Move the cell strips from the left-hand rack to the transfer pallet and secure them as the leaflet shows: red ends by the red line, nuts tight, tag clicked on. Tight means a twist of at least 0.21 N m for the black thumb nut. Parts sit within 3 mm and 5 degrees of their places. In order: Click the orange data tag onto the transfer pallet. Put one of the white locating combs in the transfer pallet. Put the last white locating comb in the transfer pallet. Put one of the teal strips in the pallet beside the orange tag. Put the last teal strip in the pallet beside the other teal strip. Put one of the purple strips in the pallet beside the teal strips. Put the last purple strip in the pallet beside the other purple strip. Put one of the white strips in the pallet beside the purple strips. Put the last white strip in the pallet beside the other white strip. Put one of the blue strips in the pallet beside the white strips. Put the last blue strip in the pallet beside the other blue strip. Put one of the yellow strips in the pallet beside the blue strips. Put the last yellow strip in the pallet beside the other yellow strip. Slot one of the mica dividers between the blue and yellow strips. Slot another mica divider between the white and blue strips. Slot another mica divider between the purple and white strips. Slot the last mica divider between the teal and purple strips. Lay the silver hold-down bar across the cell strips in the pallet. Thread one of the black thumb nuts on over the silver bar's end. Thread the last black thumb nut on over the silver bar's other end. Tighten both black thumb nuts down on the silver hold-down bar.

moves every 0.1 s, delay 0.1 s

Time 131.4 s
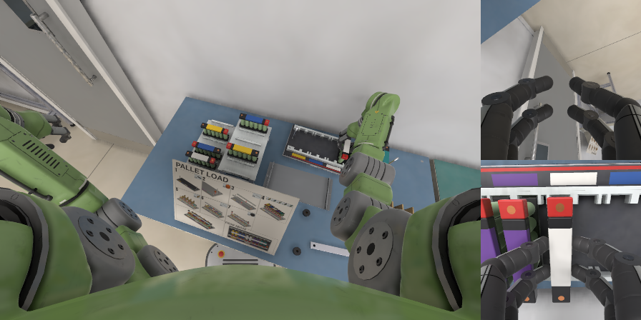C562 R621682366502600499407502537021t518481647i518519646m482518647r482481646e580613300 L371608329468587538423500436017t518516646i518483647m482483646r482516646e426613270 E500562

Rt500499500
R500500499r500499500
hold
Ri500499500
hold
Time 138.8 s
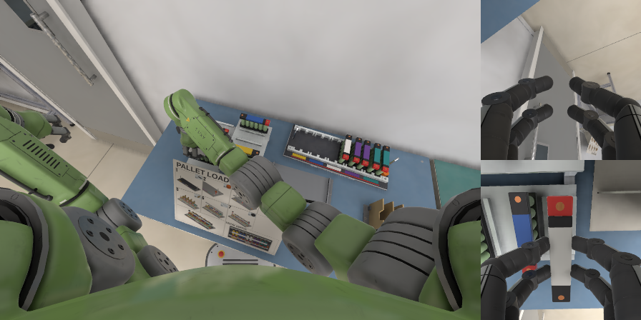C562 R458662352499600500468500405018t518483646i518517646m482516646r482483646e510605293 L371608329468587538423500436017t518516646i518483647m482483646r482516646e428613270 E500562

R517438501500505499500
R535453503500511499500
R554471505500516499500
R564483507500519499500
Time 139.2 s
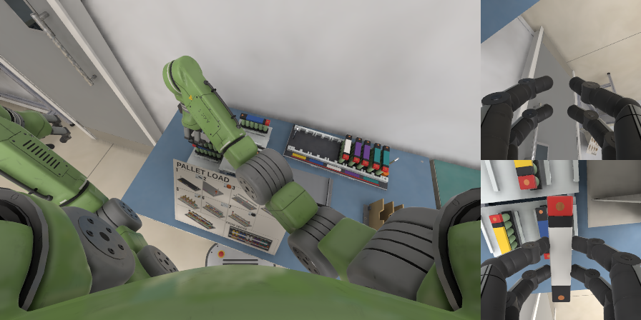C562 R469640353500600501457501410018t518483646i518517646m482516646r482483646e514596293 L372609329468587538423500436017t518516646i518483647m482483646r482516646e428613270 E500562

R567488508500520499500
R567492508500520498500
R566495507500520498500e529495494
R566498507500520498500e528494493
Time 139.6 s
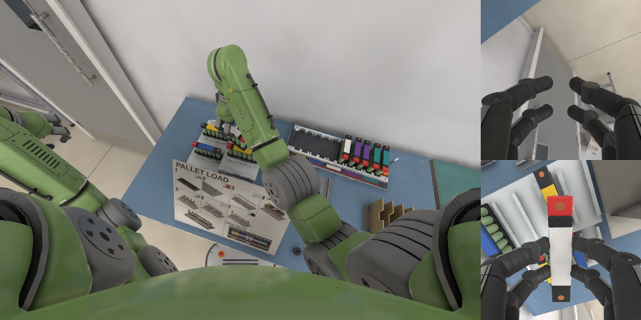C562 R497636357500600502432502426018t518483646i518517646m482516646r482483646e527597289 L371608329468587538423500436017t518516646i518483647m482483646r482516646e427613270 E500562

R567500507500521498500e526499496
R568504507500521498500e525505498
R567507508500520499500e523506500
R567511508500520498500e522507501
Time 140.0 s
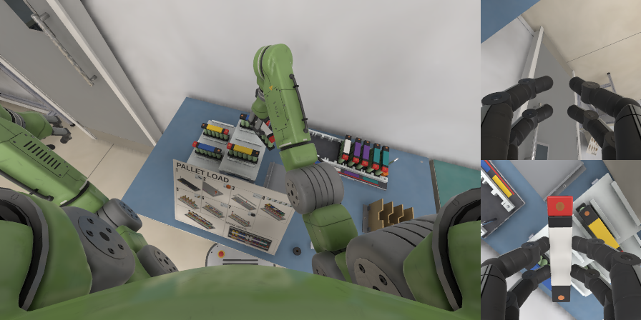C562 R522637359502600502415503447018t518483646i518517646m482516646r482483646e539598287 L371609329468587538423500436017t518516646i518483647m482483646r482516646e427613270 E500562

R566513507500520498500e521507503
R564517506500519498500
R563519507501519498500
R562522507501519498500
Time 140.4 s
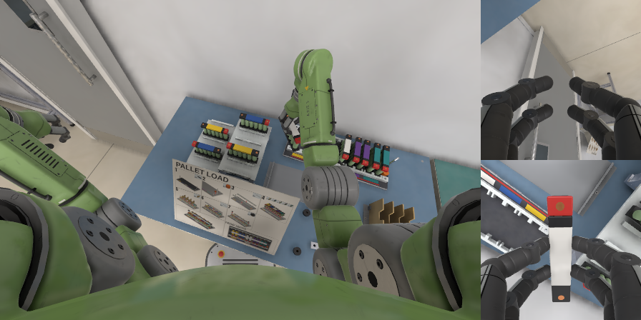C562 R553644363504600500403504477018t518483646i518517646m482516646r482483646e549601288 L371608329468587538423500436017t518516646i518483647m482483646r482516646e427613270 E500562

R561524506501519498500
R560527506501518499500
R560528507501518499500
R559529507500518498500
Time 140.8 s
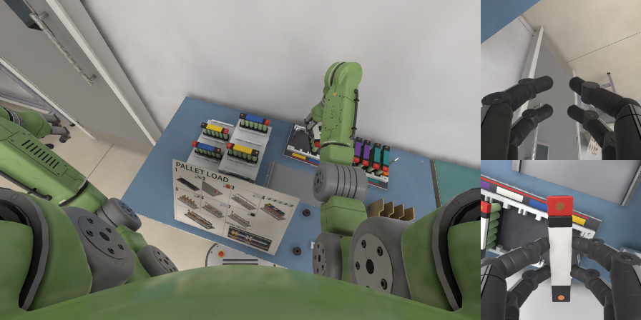C562 R579656366505600499400505505018t518483646i518517646m482516646r482483646e558607292 L371608329468587538423500436017t518516646i518483647m482483646r482516646e427613270 E500562

R557529506500517498500
R554529505501516498500
R548527505502515498500
R534523503502511499500
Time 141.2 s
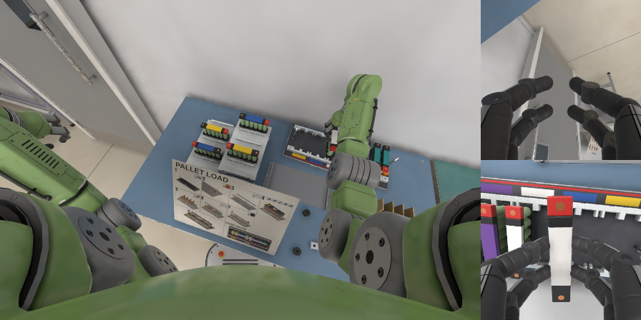C562 R603669369506600497405507530018t518483646i518517646m482516646r482483646e569609298 L371608329468587538423500436017t518516646i518483647m482483646r482516646e426613270 E500562

R520518501501506499500
R509509500501503499500
R502501499501501499500
hold
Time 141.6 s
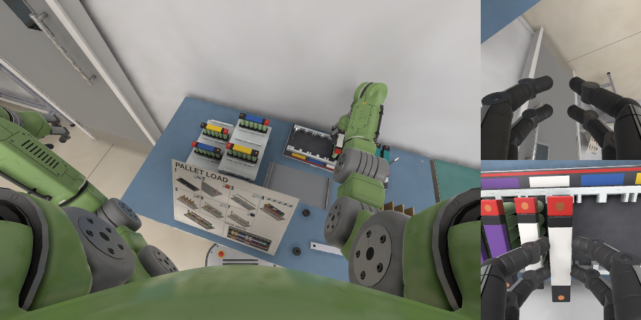C562 R611677370506600497408507538018t518483646i518517646m482516646r482483646e574609302 L371608328468587538423500436017t518516646i518483647m482483646r482516646e426613270 E500562

hold
R499498499
Rt500519491i500474488m500472486r500526488
R499499500
hold
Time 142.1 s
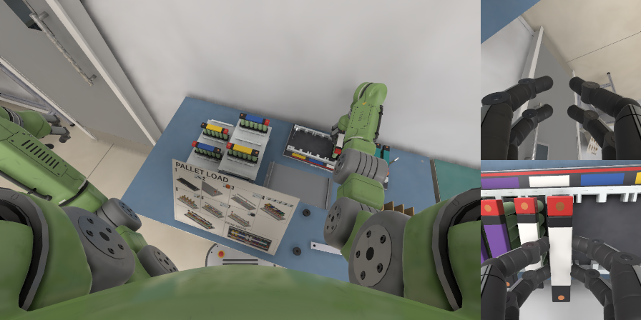C562 R611676370507600497408507538018t518483646i518517646m482516646r482483646e574609302 L371608329468587538423500436017t518516646i518483647m482483646r482516646e426613270 E500562

hold
R499498499
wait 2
R500499498
R499502499501499500500
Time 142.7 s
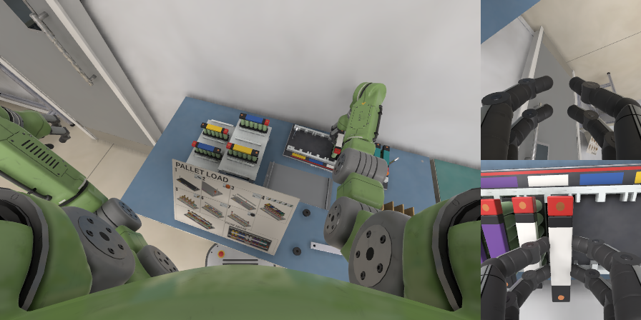C562 R611677370507600497408507538018t518483646i518517646m482516646r482483646e574609302 L371608329468587538423500436017t518516646i518483647m482483646r482516646e426613270 E500562

R499503499
R499504499500499499500
R500504499
R499504499
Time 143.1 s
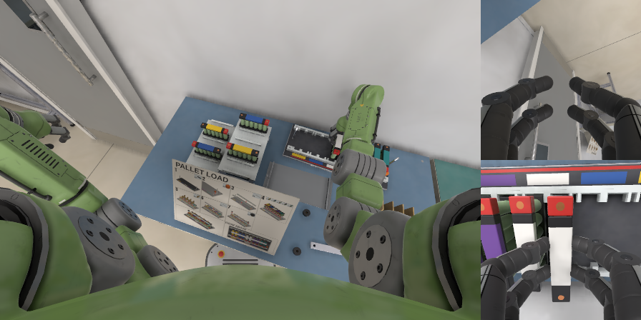C562 R611679370508600497407508537018t518483646i518517646m482516646r482483646e574610301 L371608329468587538423500436017t518516646i518483647m482483646r482516646e426613270 E500562

R500503499501500500500
R500503498
R499504498
R499503499
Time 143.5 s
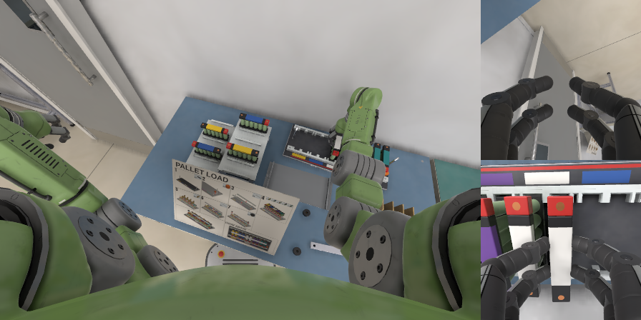C562 R611681370508600498407508537018t518483646i518517646m482516646r482483646e574611301 L371608329468587538423500436017t518516646i518483647m482483646r482516646e426613270 E500562

hold
hold
hold
R500500499t500510496i500486495m500485494r500514495
Rt500500501i500499500m500499500r500501500
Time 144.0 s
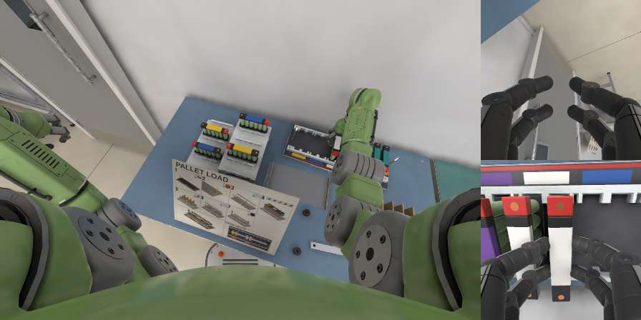C562 R611682370508600498407508537018t518483646i518517646m482517646r482483646e574611302 L371608329468587538423500436017t518516646i518483647m482483646r482516646e426613270 E500562

Rt500499500i500501500m500501500r500499500
Rt500499500i500502500m500501500r500499500
Rt500499499m500501499
Rm500501500
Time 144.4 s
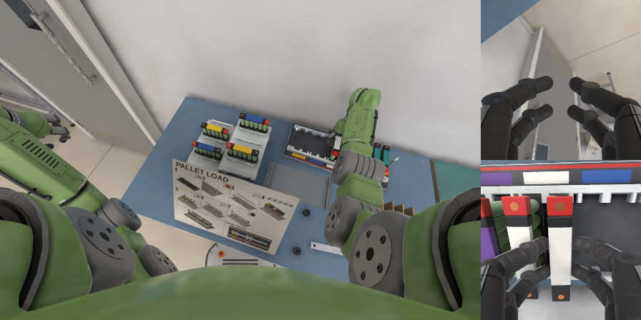C562 R611682371508600498407508537023t518481646i518519647m482519646r482480647e574611302 L371608329468587538423500436017t518516646i518483647m482483646r482516646e427613270 E500562

hold
Rr500499500
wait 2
R499492498500499501500r500499500
R497477498
R487465499500496500500t500496501i500504500m500504500r500496500
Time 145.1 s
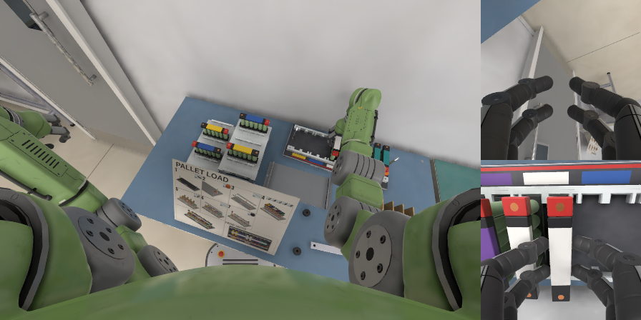C562 R611681370507600498407507536023t518480646i518520647m482520646r482480647e574611301 L371608329468587538423500436017t518516646i518483647m482483646r482516646e427613270 E500562

R470461497500491500500
R455464496500486501500i500504500m500504500
R445470496499483501500
R441476496499481501500t500499500e475493492
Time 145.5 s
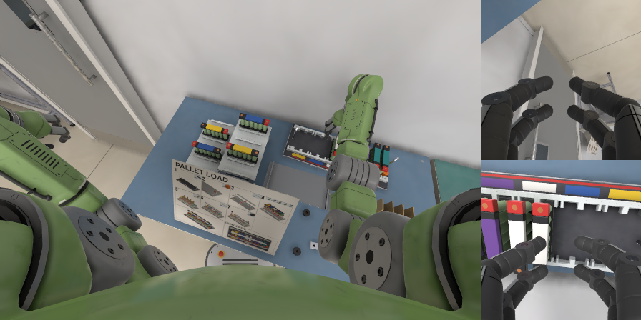C562 R599666370507600500403507525031t518477647i518523647m482523646r482476647e568610297 L371608329468587538423500436017t518516646i518483647m482483646r482516646e426613270 E500562

R439479496499481501500
R439481496499481501500
R439483496499480502500
R439484496499480502500
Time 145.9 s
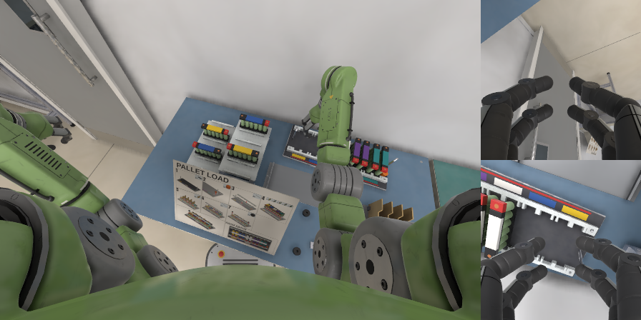C562 R577659369507600501400507500032t518476647i518524647m482524646r482476647e557610293 L371609329468587538423500436017t518516646i518483647m482483646r482516646e427614270 E500562

R438486495499480501500
R437489495499480501500
R436492496499480502500
R437495496499480502500
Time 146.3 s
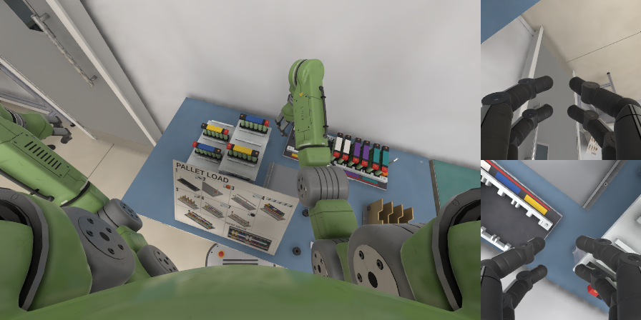C562 R546652368505600502406505467033t518476647i518524647m482524646r482476647e547607291 L371609329468587538423500436017t518516646i518483647m482483646r482516646e427614270 E500562

R438497496499480502500
R438500496499480502500e476493505
R438503495499480502500
R438505495500481501500
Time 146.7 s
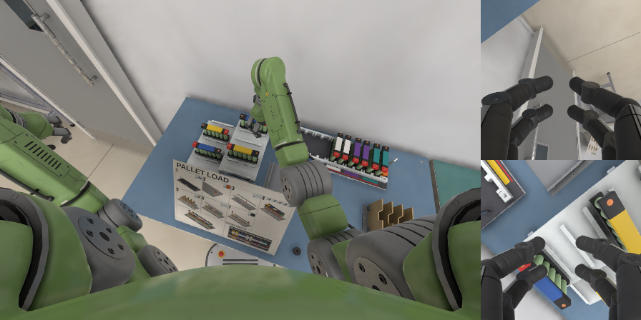C562 R518651367503600502420503440033t518476647i518524647m482524646r482476647e537605293 L371609329468587538423500436017t518516646i518483647m482483646r482516646e427614270 E500562

R438507496500481501500
R439510496499480502500
R439511496500480502500
R442513496500481502500
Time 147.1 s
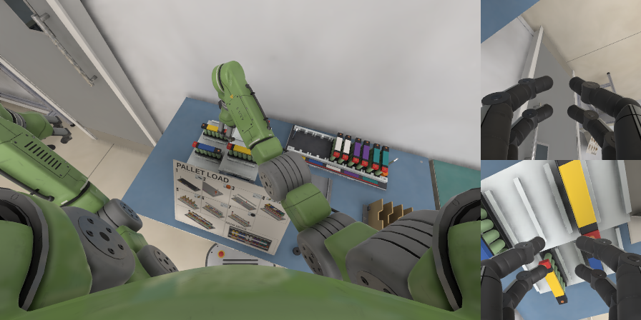C562 R491654365502600500441501419033t518476647i518524647m482524646r482476647e525603297 L371609329468587538423500436017t518516646i518483647m482483646r482516646e427614270 E500562

R447516496500483501500
R458521497500487501500
R472525498501491502500
R486526498501495502500
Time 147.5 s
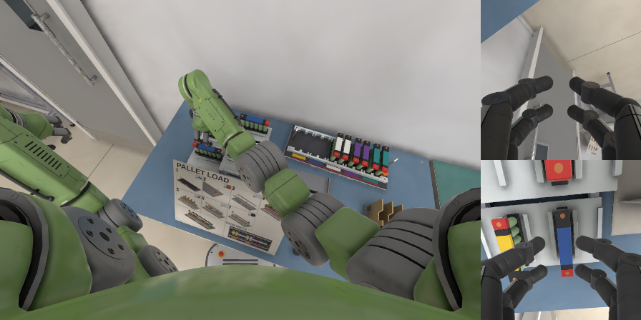C562 R468662364502600499463500407033t518476647i518524647m482524646r482476647e512599301 L371609329468587538423500436017t518516646i518483647m482483646r482516646e428614270 E500562

R496525499501498502500
R500519500
R501509500
hold
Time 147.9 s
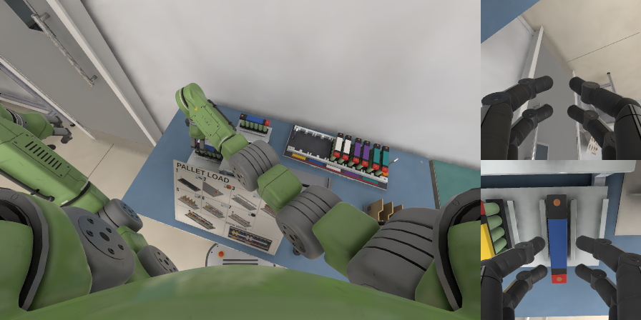C562 R463672364500600499468500405033t518476647i518524647m482524646r482476647e509601302 L372609329468587538423500436017t518516646i518483647m482483646r482516646e428614270 E500562

hold
hold
hold
R502499499
